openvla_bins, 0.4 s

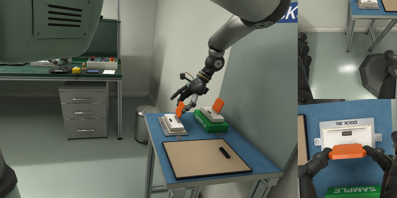R 150 34 755, -54 80 26, -17 -41 90, 51, tips 0 -35 144, 23 78 145, 0 33 146, -23 78 145. L -413 -191 780, 79 54 29, 7 40 -91, 126, tips 0 76 145, 23 -74 147, 0 -74 147, -23 -74 147. Base. Camera 425, 7 -92 -40

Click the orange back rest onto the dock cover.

128 132 129 129 127 132 72 128 128 128 128 128 128 128 128 128 128 128 128 128 128 128 128 128 128 255 128 128 128 128 128 128 128 128 128 128 128 128 128 128 128
